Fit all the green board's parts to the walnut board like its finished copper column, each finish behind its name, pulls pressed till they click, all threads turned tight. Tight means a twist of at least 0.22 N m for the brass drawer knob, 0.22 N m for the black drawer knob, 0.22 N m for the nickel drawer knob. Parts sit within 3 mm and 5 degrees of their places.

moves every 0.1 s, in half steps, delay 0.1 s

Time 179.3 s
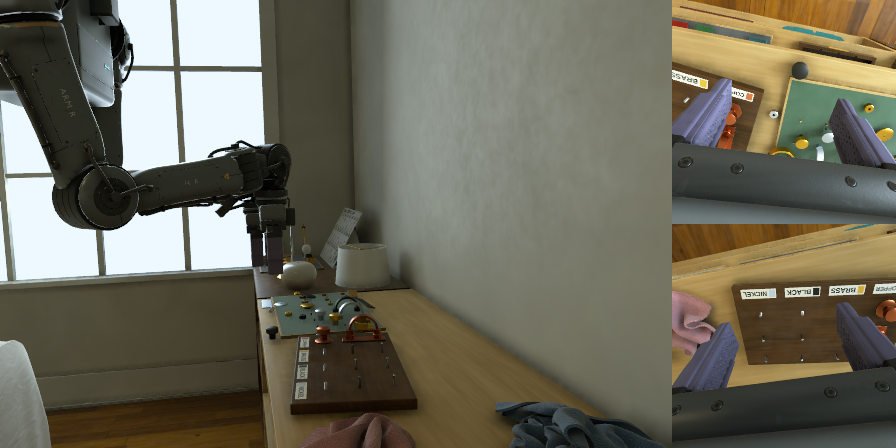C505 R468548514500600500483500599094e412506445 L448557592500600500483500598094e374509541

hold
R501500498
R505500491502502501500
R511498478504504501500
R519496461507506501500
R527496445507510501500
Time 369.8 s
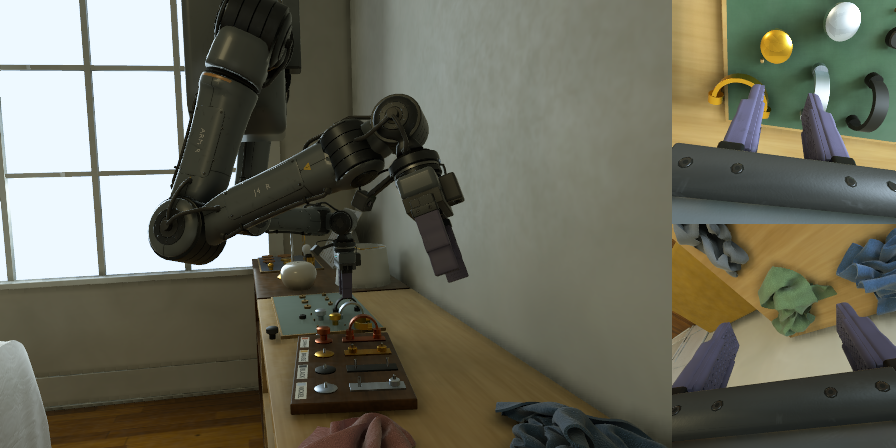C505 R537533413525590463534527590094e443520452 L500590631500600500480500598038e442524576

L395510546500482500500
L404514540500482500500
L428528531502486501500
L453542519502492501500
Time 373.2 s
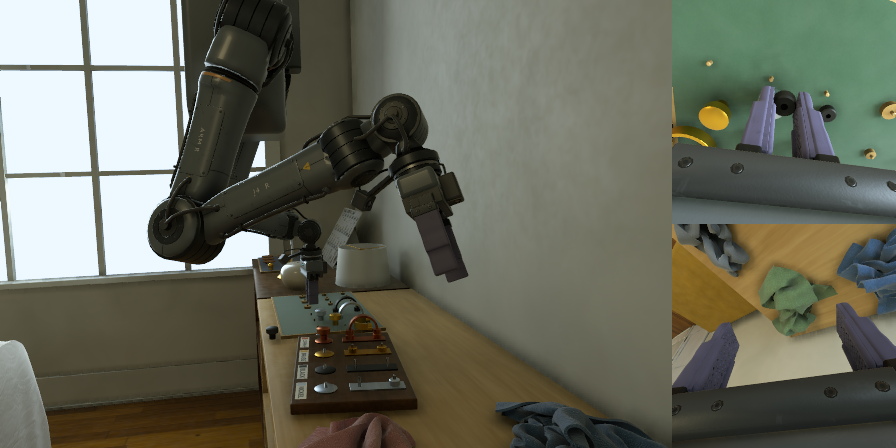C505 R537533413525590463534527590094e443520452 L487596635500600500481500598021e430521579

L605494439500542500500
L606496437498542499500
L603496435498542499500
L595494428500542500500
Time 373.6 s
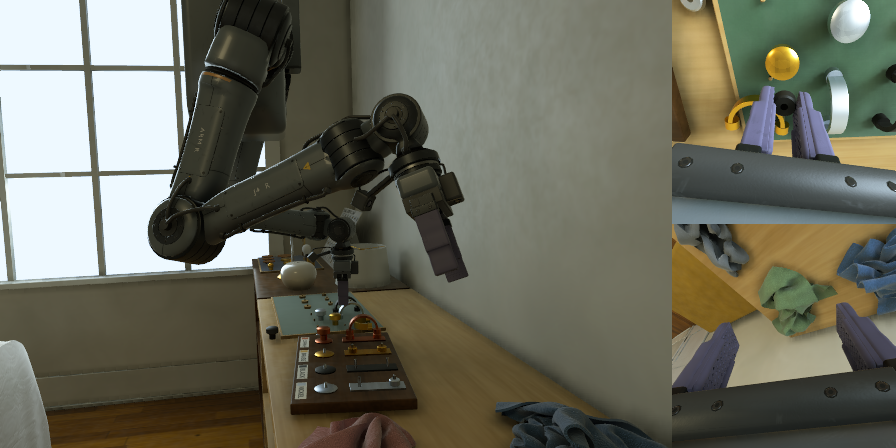C505 R537533413525590463534527590094e443520452 L510594621500600500514500599021e438524587

L589494420500544500500
L578496409498546499500
L566494401498548499500
L548494395500548500500
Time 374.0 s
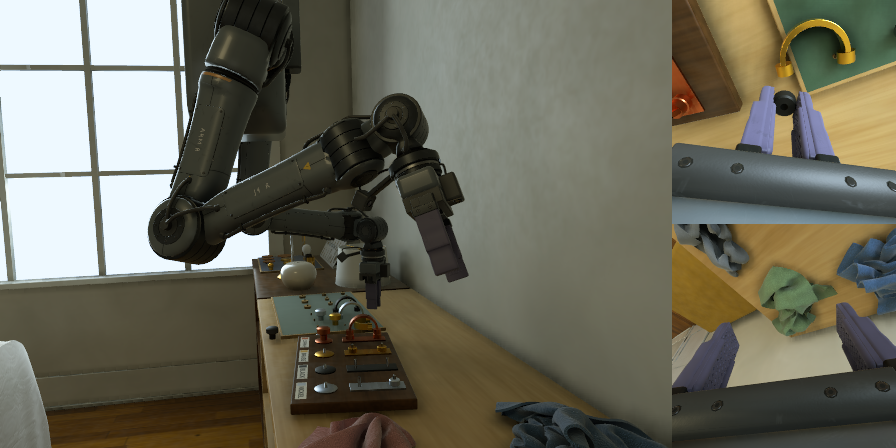C505 R537533413525590463534527590094e443520452 L529593602500600500547500588021e449525593

L533494387499546502500
L517496385497546500500
L506496380498546499500
L491496381500542500500
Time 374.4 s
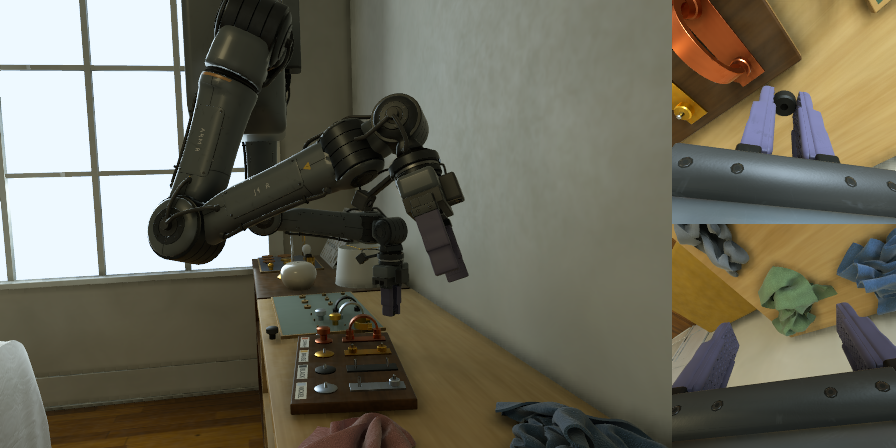C505 R537533413525590463534528590094e443520452 L535592577500600500576500565021e455526593

L481496381499540502500
L479494381497540500500
L476494382498540499500
L478496386500540500500
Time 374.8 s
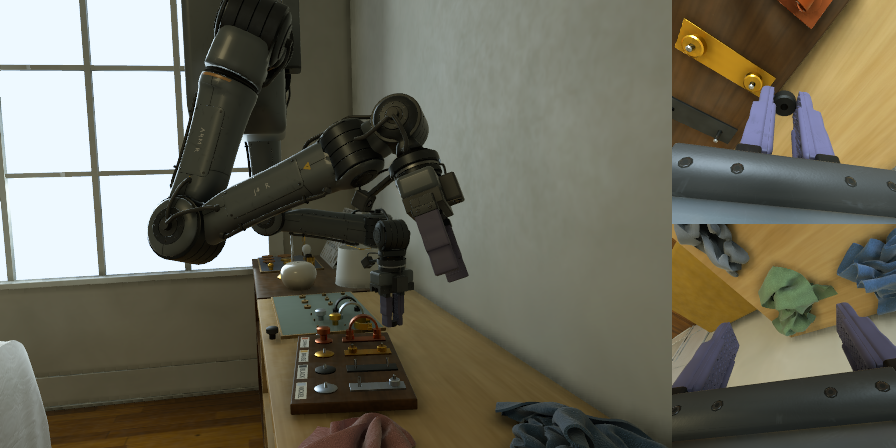C505 R537533413525590463534528590094e443520452 L531591551500600500592500538021e460526591

L480498393499538502500
L484510412497530500500
L487524437497522500500
L493530471
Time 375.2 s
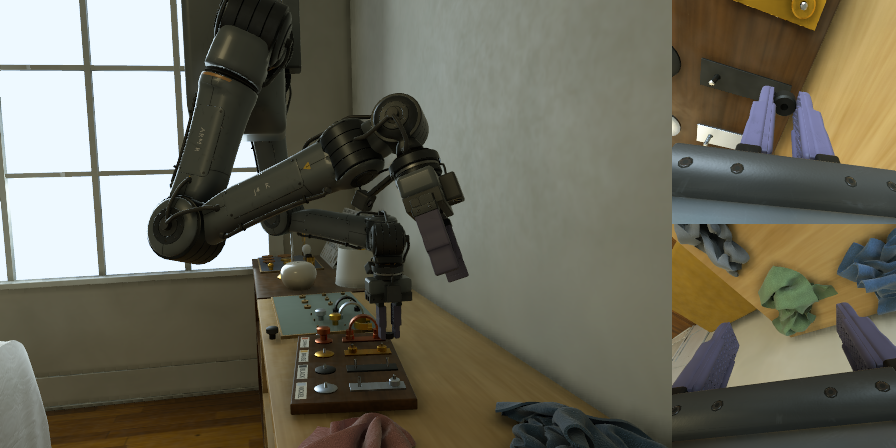C505 R537533413525590463534528590094e443520452 L527593529500600500599500513021e470525587

L498526490500502500500
L500516497
L500506500
hold
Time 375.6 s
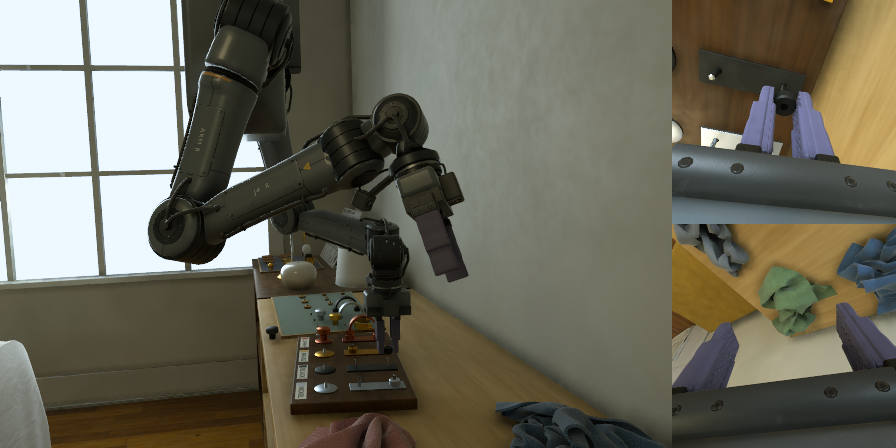C505 R537533413525590463534527590094e443520452 L526597526500600500600500510021e473524589

hold
hold
L500504500
L500510500
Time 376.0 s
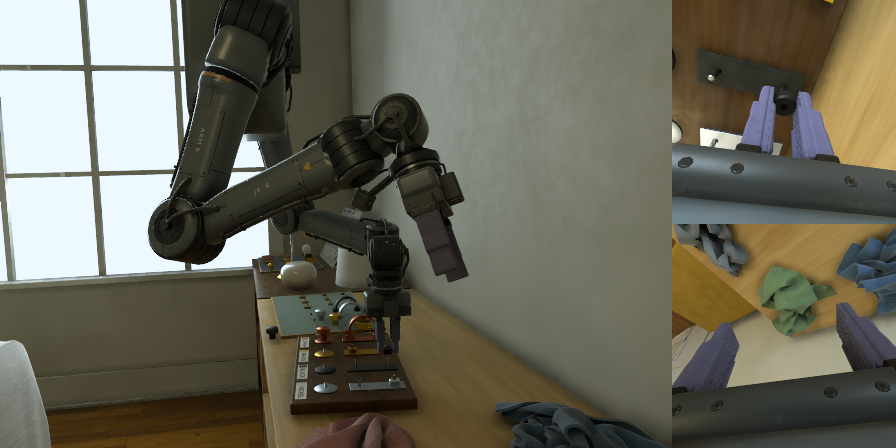C505 R537533413525590463534527590094e443520452 L526598526500600500599500510021e473524589

L502512501
L500510500e515498507
L500510500
L500510500
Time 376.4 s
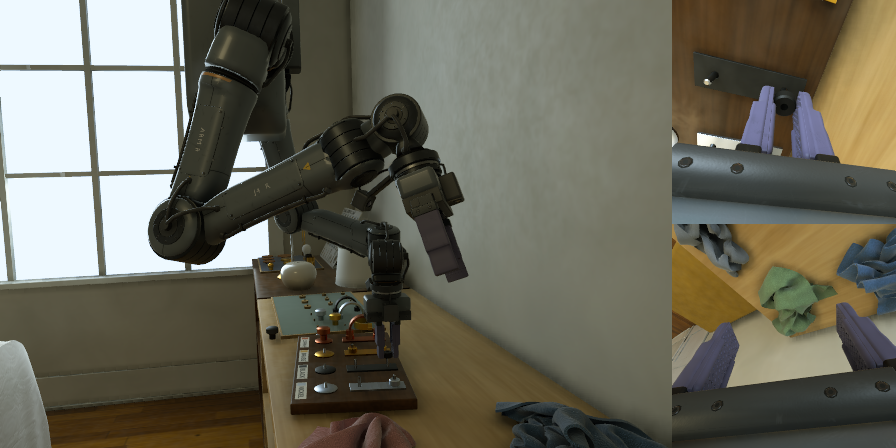C505 R537533413525590463534527590094e443520452 L526600526500600500599500510021e476524590

L500512500
L500512500
L500512500
L500510500
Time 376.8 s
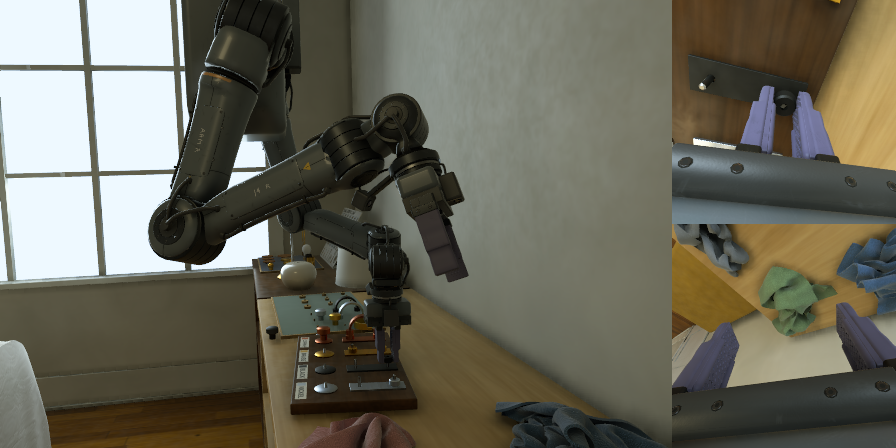C505 R537533413525590463534527590094e443520452 L526603526500600500599500510021e477524591

L502510501
L502510501
hold
L500502500
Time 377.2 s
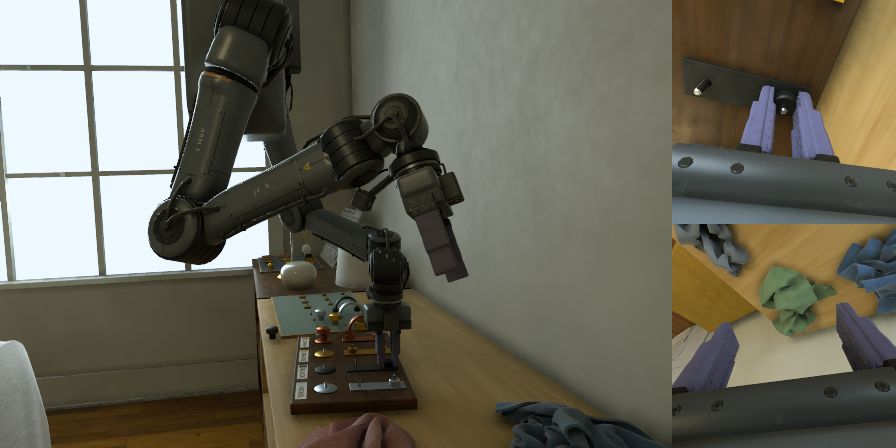C505 R537533413525590463534527590094e443520452 L526605526500600500599500510021e478523591

hold
hold
L500500500500500500513
hold
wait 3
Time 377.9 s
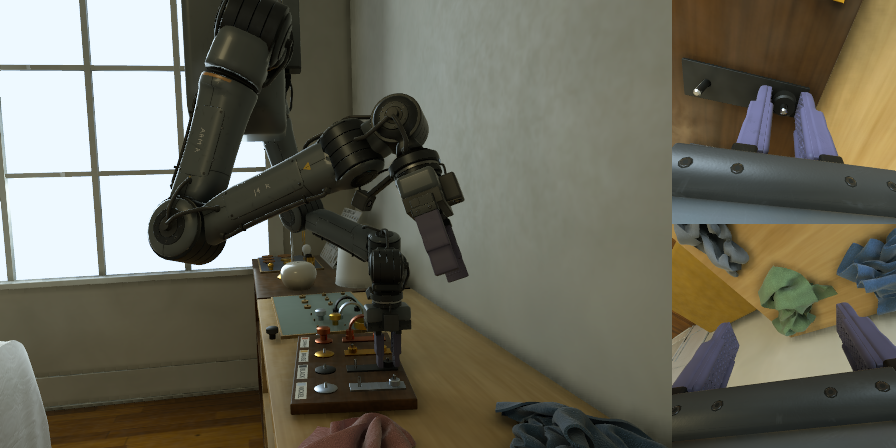C505 R537533413525590463534527590094e443520452 L526605526500600500599500510034e478523591

hold
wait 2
L500482500
L500462503
L505446519500494500500
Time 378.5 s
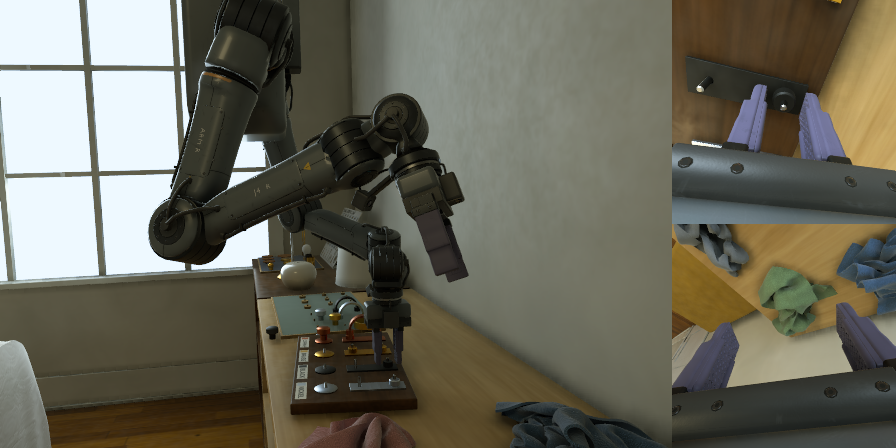C505 R537533413525590463534527590094e443520452 L527600526500600500599500510034e476524591

L510440545500486500504
L519458578500474500500
L524484603502464501500
L527498615502460501500
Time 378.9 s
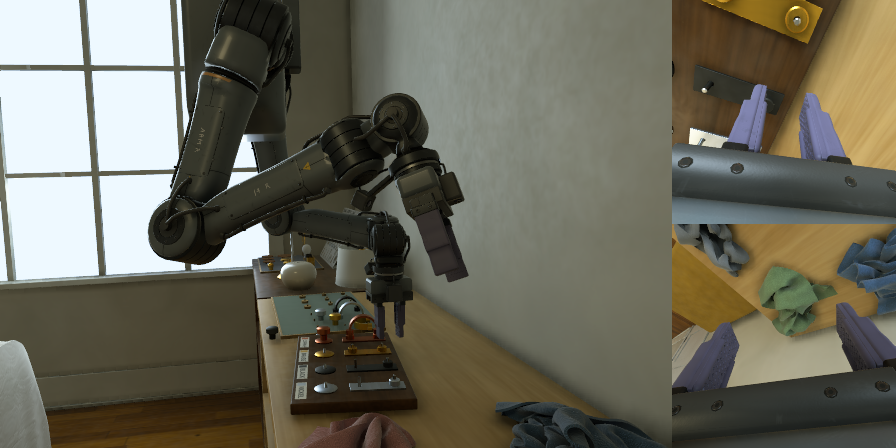C505 R537533413525590463534527590094e443521453 L530591542500600500596500529038e464526590

L528500614500462500500
L527502615500462500500
L525500614503460500500
L521500613503460500500
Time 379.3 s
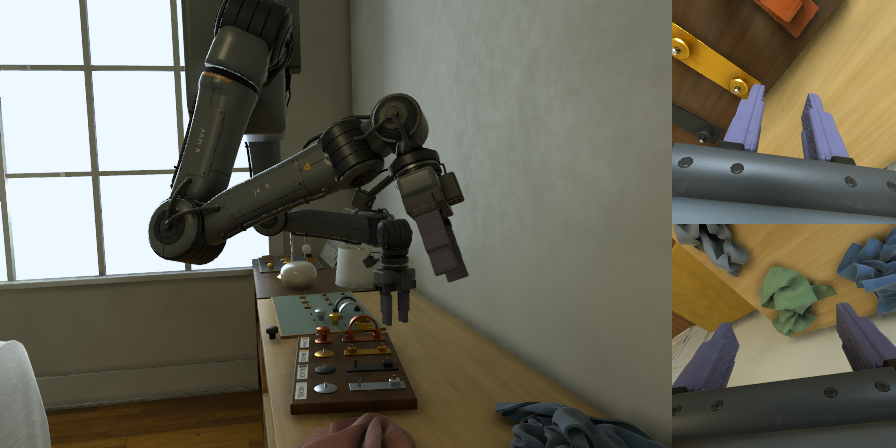C505 R537533413525590463534527590094e443521453 L536592568500600499583501556038e458526592

L512500614500460500500
L500500614500458500500
L491500612503456500500
L478500612503456500500
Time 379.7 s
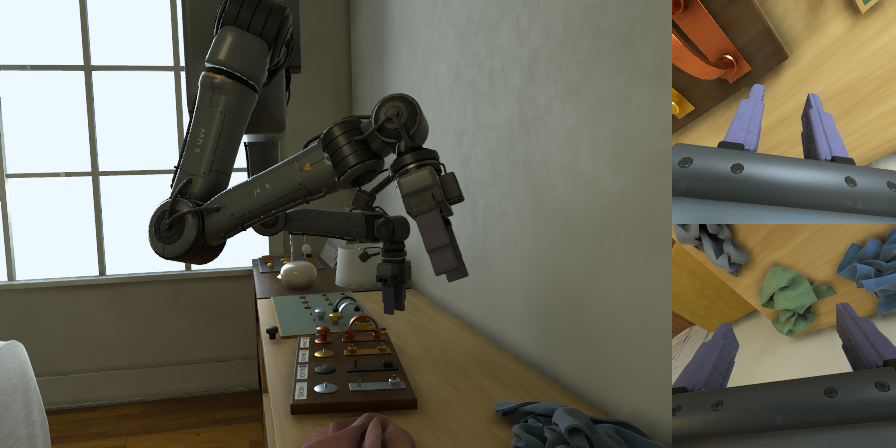C505 R537533413525590463534527590094e443521453 L537592593500600499560501580038e455526591

L465500608501456498500
L453500601500456500500
L443500598500458500500
L435500591502460501500
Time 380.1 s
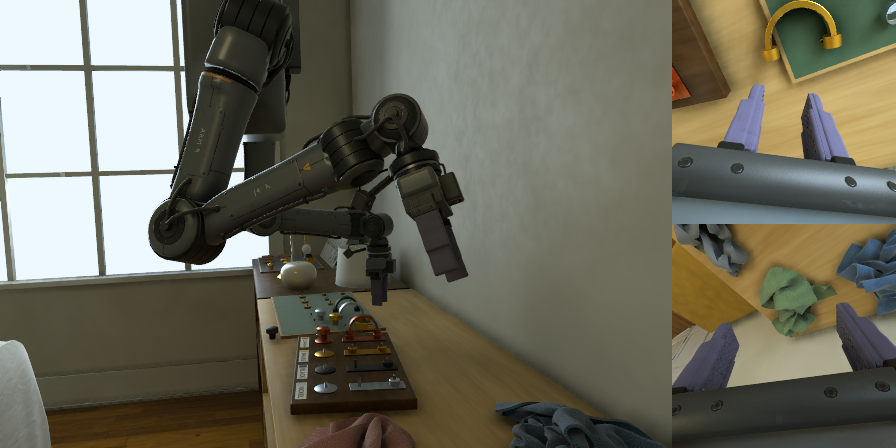C505 R537533413525590463534527590094e443521453 L526592617500600499530501595038e450526587

L426500587502460501500
L418502580501460498500e479496485
L414500576503460500500e485496487
L412500578502462501500e497498485
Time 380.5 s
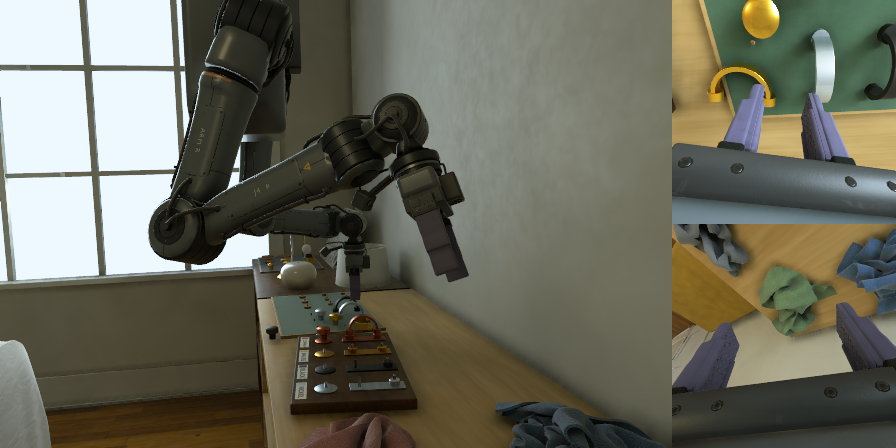C505 R537533413525590463534527590094e443521452 L508592635500600500500500600038e446525583

L415500575500462500500e509500486
L419502570500462500500
L425510565502464501500
L444526549502474501500
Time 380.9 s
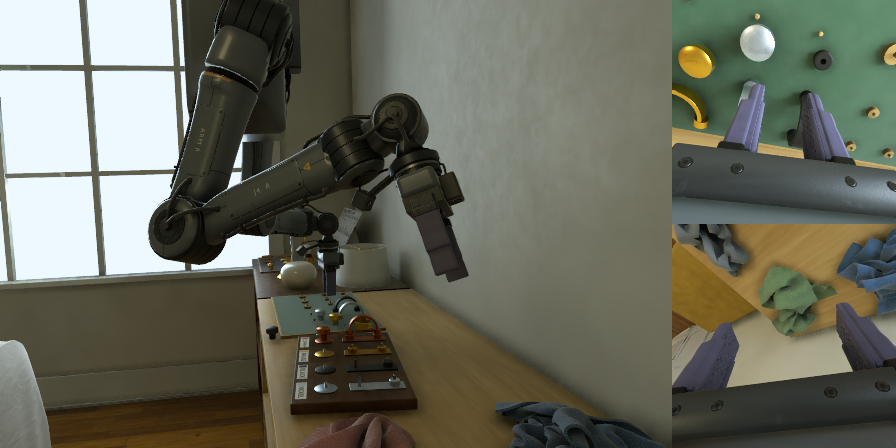C505 R537533413525590463534527590094e443520453 L490593651501600500471500596038e448525582

L462540533502486501500
L482538516500494500500
L495528503
L503516500
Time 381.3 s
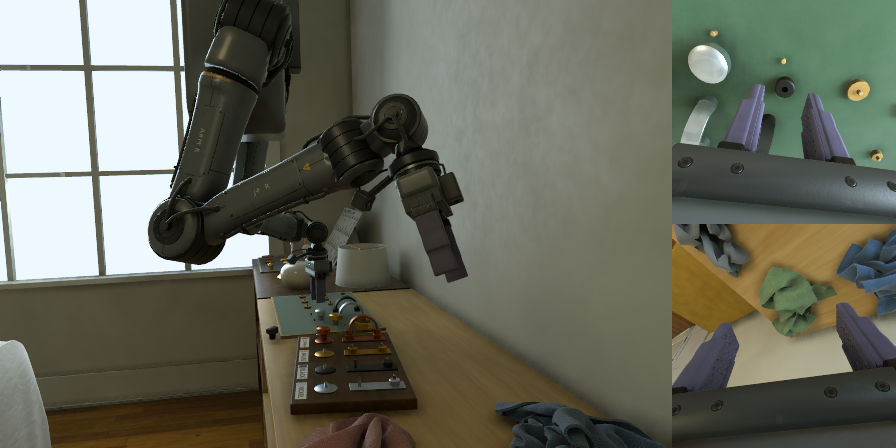C505 R537533413525590463534527590094e443520452 L485601656500600500464500593038e440524589

hold
hold
hold
L502512501
L500522503
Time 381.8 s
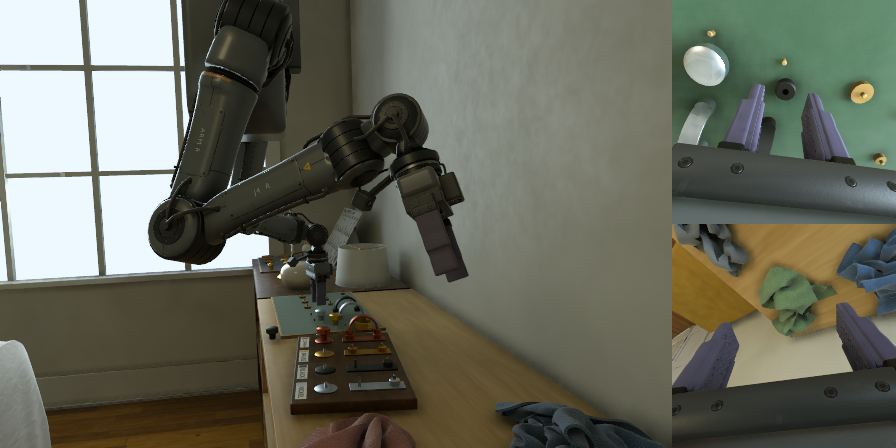C505 R537533413525590463534527590094e443520452 L485602656501600500465500593038e438524590

L497526503
L500524500
L501522498
L500518500
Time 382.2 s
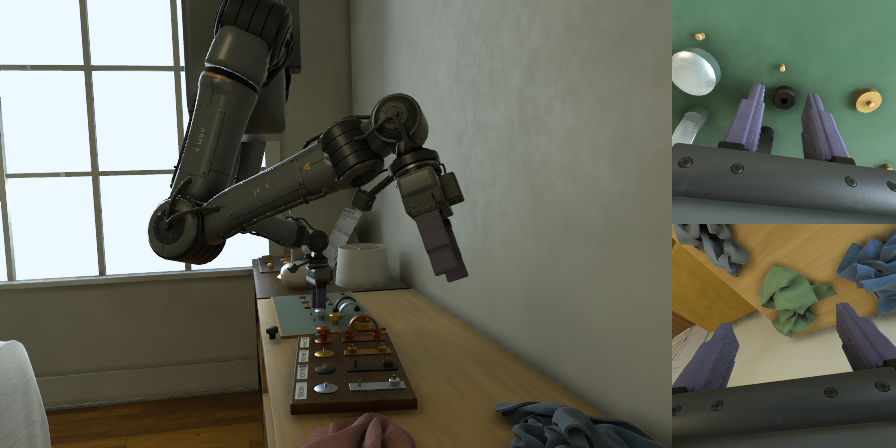C505 R537533413525590463534527590094e443520452 L485607656500600500465500594038e435523593

L499510502502500501500
hold
L500500500500500500500
L500500500500500500462
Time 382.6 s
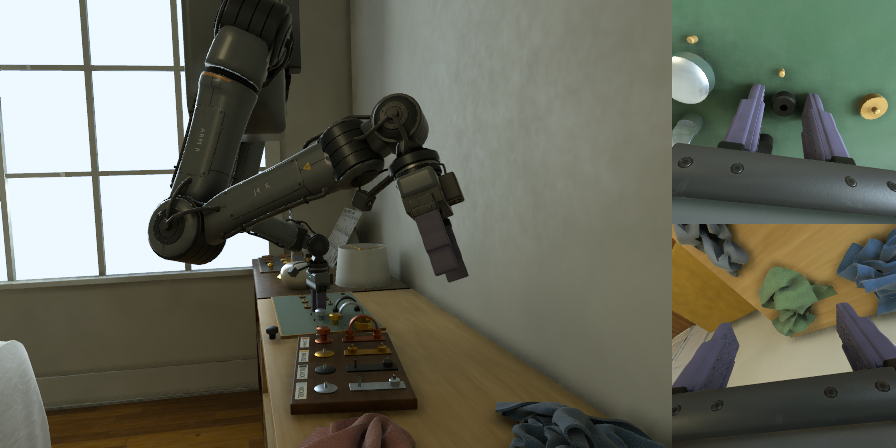C505 R537533413525590463534527590094e443520452 L485609656500600500465500594038e435523594

hold
hold
hold
hold
hold
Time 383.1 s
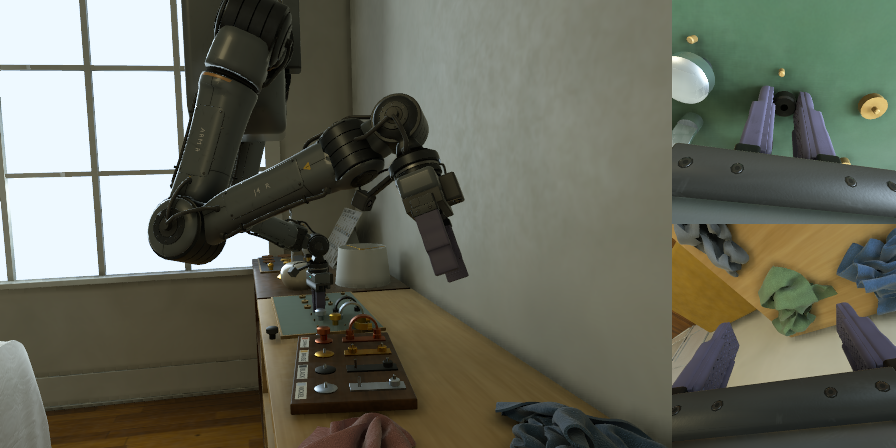C505 R537533413525590463534527590094e443520452 L485609656500600500465500594021e435523594

hold
hold
L501482498
L505460497
L518440484498502499500
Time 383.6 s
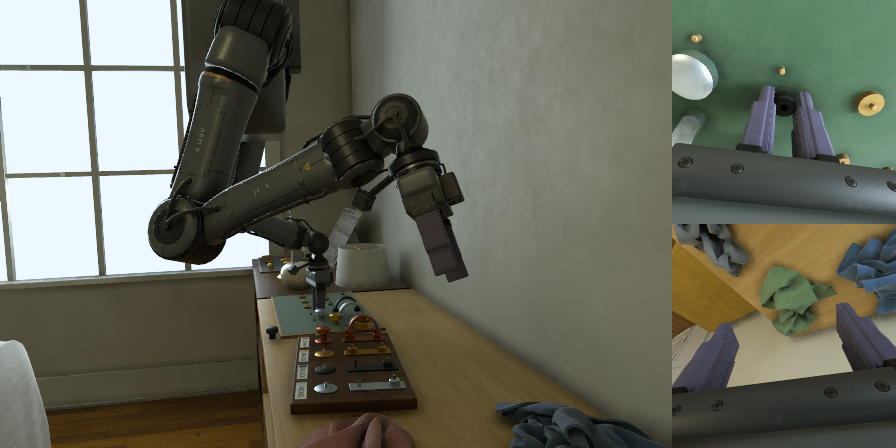C505 R537533413525590463534527590094e443520452 L486605656500600501465499594021e436523592

L532430467498508499500
L555444446499518502500
L574468429500526503500
L583484421500528500500
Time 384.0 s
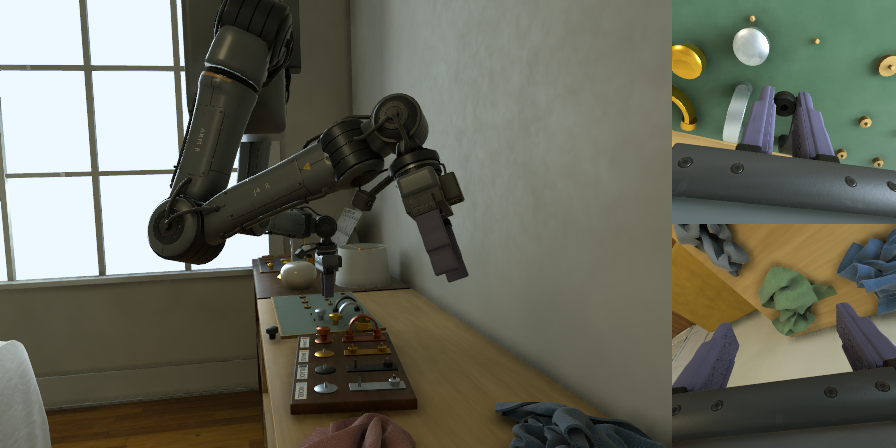C505 R537533413525590463534527590094e443520452 L497593645500600500477500597021e445525582

L583490418500528500500
L587494416500528500500
L586494415498528499500
L580494413498530499500
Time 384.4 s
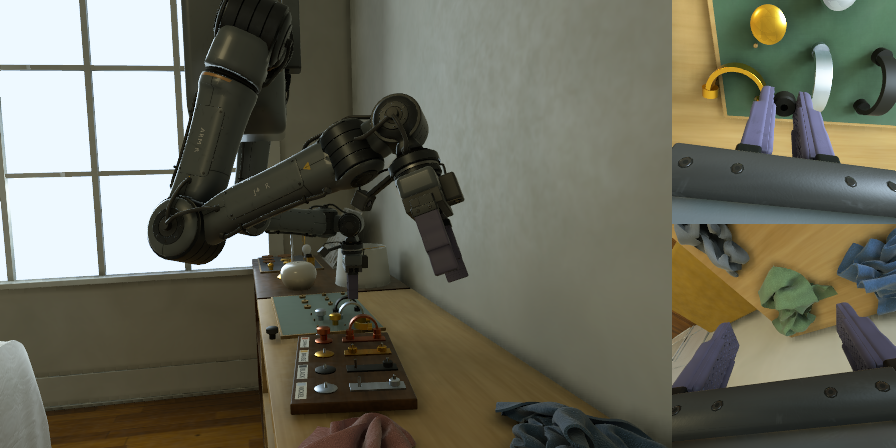C505 R537533413525590463534527590094e443520452 L516591626500600501498499600021e445525584

L574494408498530499500
L561494400498530499500
L552492393500532500500
L535492389500534500500
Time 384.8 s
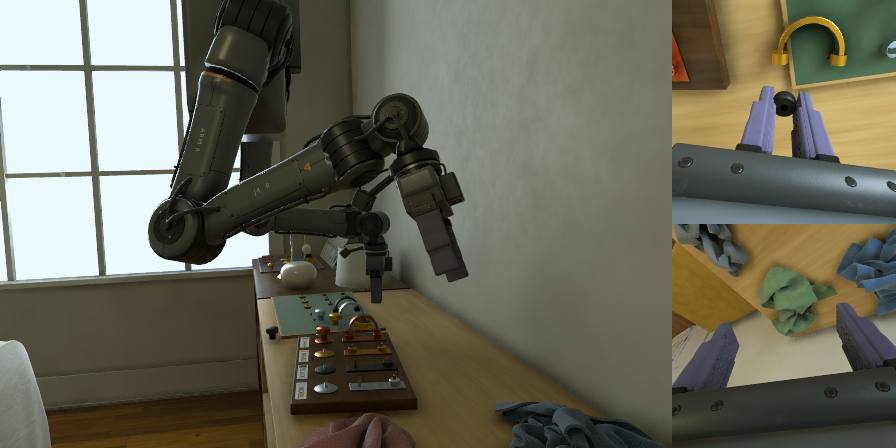C505 R537533413525590463534527590094e443520452 L530590604500600501522499597021e448525588

L520492387498532499500
L503494383497532500500
L489494385499532502500
L476494384500530500500
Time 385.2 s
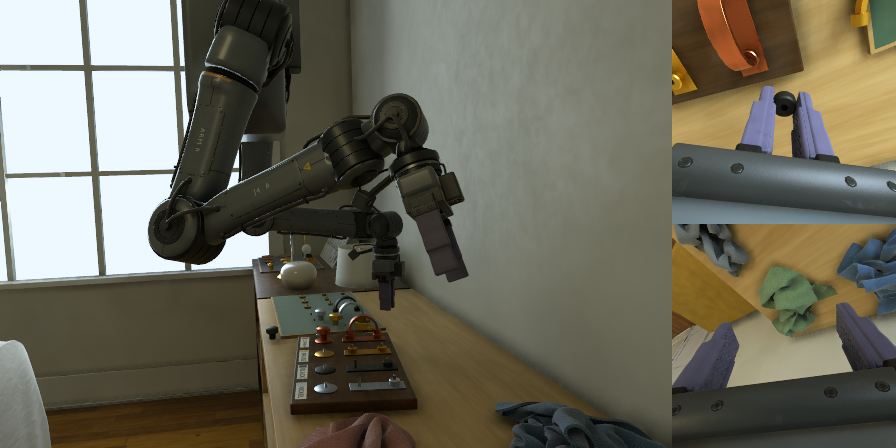C505 R537533413525590463534527590094e443520452 L532588578500600501546499589021e448525588

L465494388498530499500
L454494392497528500500
L450494391499528502500
L449494393500528500500
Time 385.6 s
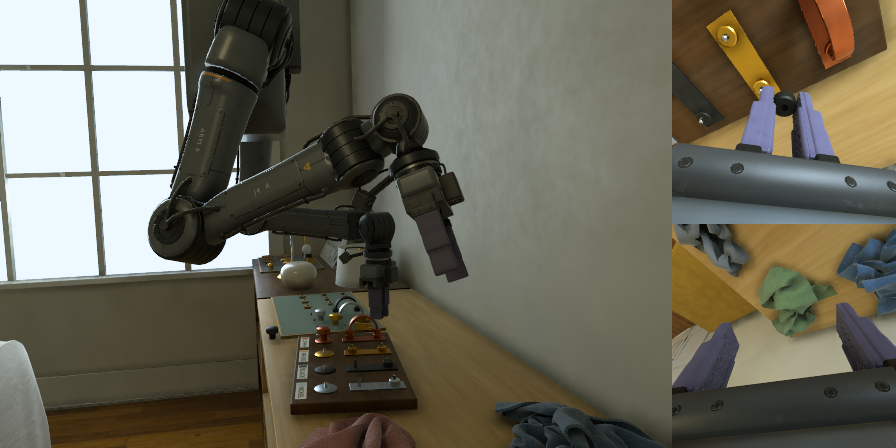C505 R537533413525590463534527590094e443520452 L522587553500600501565499576021e447525591

L450496394500528500500e518502497
L453504399499528502500e529502490
L460512407499526502500e538502495
L469532433499516502500e549502509
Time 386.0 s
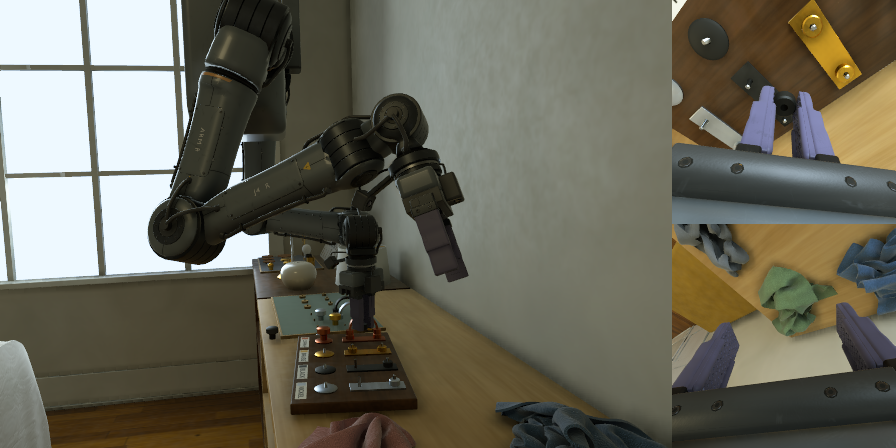C505 R537533413525590463534528590094e443520452 L512587531500600501579499561021e453526591

L482548462497506500500e555500522
L494544485497502500500e543500523
L500532497e526498516
L500518500500500500500
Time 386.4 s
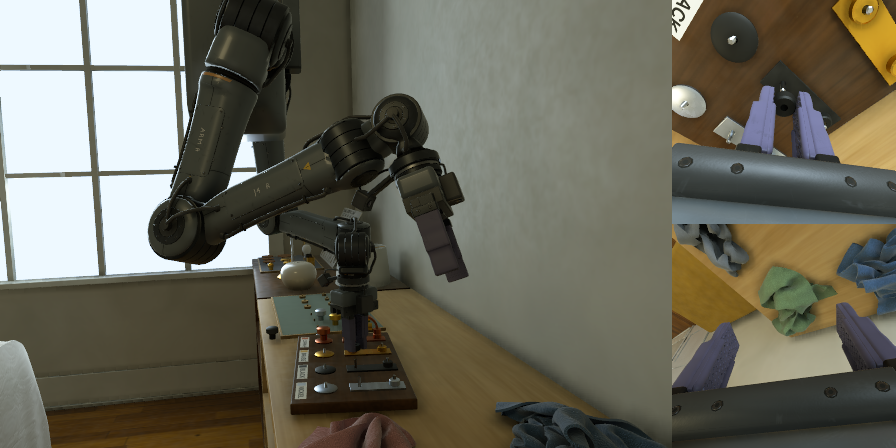C505 R537533413525590463534527590094e443520452 L509596526500600500581500558021e462525595

hold
hold
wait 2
L500504500
L500510500
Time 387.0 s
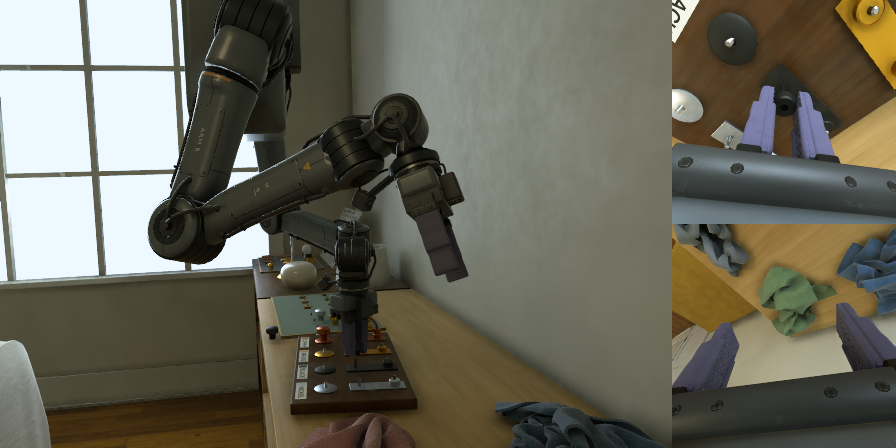C505 R537533413525590463534527590094e443520452 L509597526500600500581499558021e463525596

L500512500
L501510498
L501510498
L500512500
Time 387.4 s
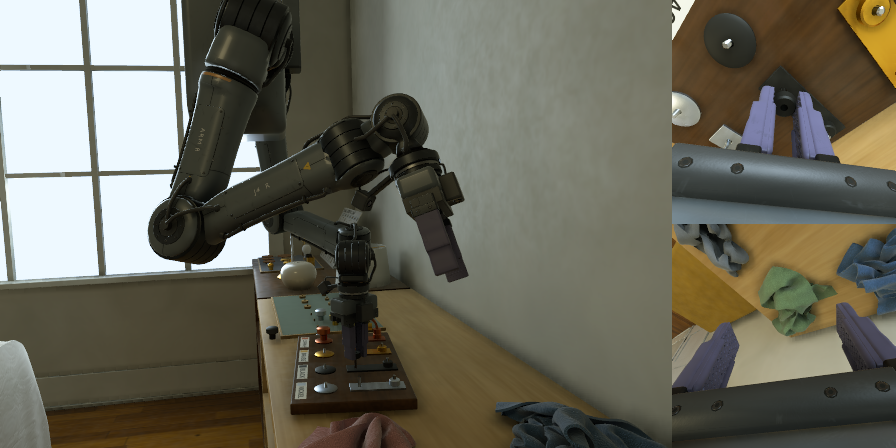C505 R537533413525590463534527590094e443520452 L509600526500600500581499558021e465525597

L500512500
L502510501
L500510500
L500512500
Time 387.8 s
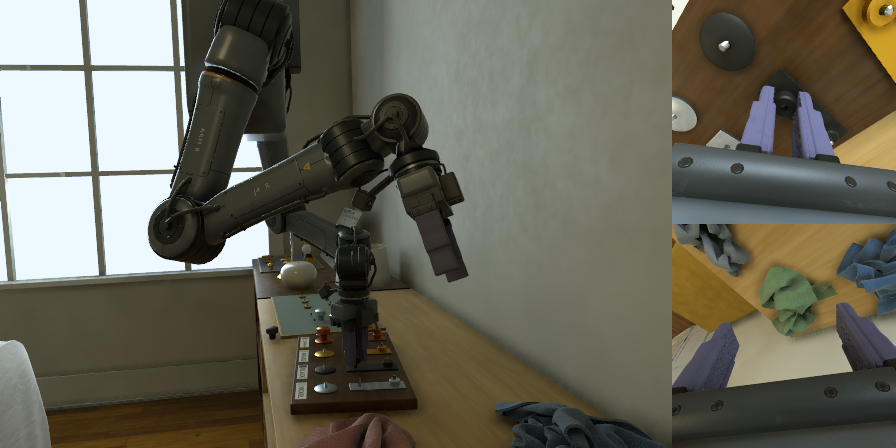C505 R537533413525590463534527590094e443520452 L509602526500600500581499558021e467525597

L500512500
L502510501
hold
hold
